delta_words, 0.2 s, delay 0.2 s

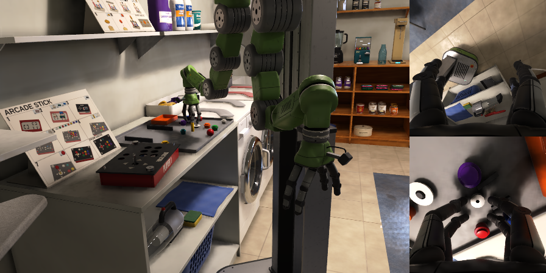R -92 458 1813, 0 100 0, -55 0 84, 36, tips 19 -26 147, 18 26 146, -18 26 147, -18 -26 147. L 248 401 760, 0 100 0, -81 0 -58, 126, tips 18 74 147, 18 -74 147, -18 -74 147, -18 74 147. Base. Camera 477, -1 29 96, 100 5 0

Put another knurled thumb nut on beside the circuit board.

R right 0 close 29t500510500i500491500m500491500r500509500 L right 0 tipaway 0 B500500500
